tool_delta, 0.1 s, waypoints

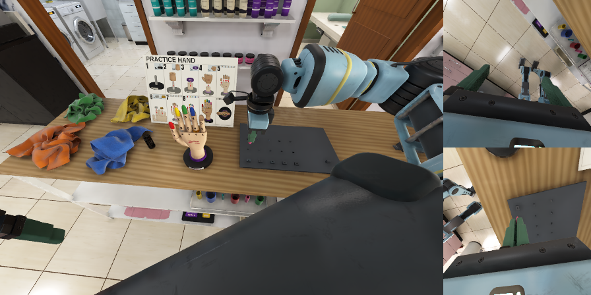R 100 366 338, 0 100 0, 8 0 100, 3. L -329 281 15, 0 100 0, 91 0 41, 110. Base. Head -24 51. Camera 1314, 0 78 63, 100 0 0

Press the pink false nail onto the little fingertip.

R538501463500500500497 L500500501 B500500500 E497500
